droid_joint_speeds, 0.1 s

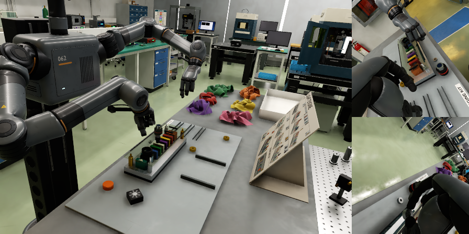R joints 44 44 -47 124 83 -70 -43, 432 32 96, 17 10 -98, -40 92 3, 4, tips 17 31 107, 25 59 109, 6 44 68, -13 41 61. L joints 101 104 -117 100 -35 64 92, 467 319 188, 0 0 -100, -18 98 0, 14, tips 17 -25 124, 25 -67 124, 6 -44 75, -13 -40 66. Torso joints 655. Base. Camera 888 -692 545, -38 83 -40, 89 44 7

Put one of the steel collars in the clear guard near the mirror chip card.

[-0.14, 0.32, 0.31, -0.13, 0.10, 0.06, -0.08, 0.99, 0.000, 0.000, 0.000, 0.000, 0.000, 0.000, 0.000, 0.000, 0.000, 0.000, 0.000, 0.000, -0.01, 0.00, 0.00, -0.01, 0.01, 0.00, -0.02, 0.86, 0.000, 0.000, 0.000, 0.000, 0.000, 0.000, 0.000, 0.000, 0.000, 0.000, 0.000, 0.000, 0.000, 0.000, 0.000, 0.00]
